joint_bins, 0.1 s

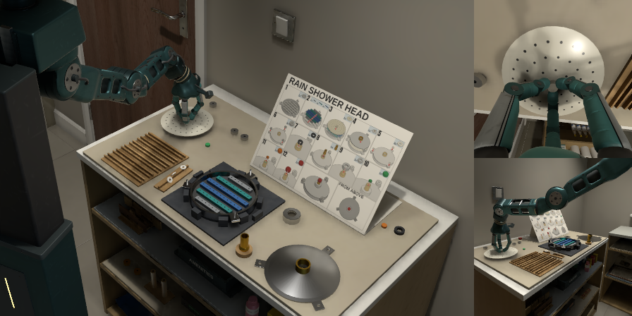R joints -4 51 36 -32 -60 -125, 678 -13 42, 0 0 -100, -75 66 0, 12, tips 0 -14 152, 12 7 152, -12 7 152. Torso joints 678. Base. Camera -820 -784 1171, 74 29 -61, 39 -92 3

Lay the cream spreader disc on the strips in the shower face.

129 124 150 131 111 121 0 128 128 128 128 128 128 128 128 128 128 128 128 128
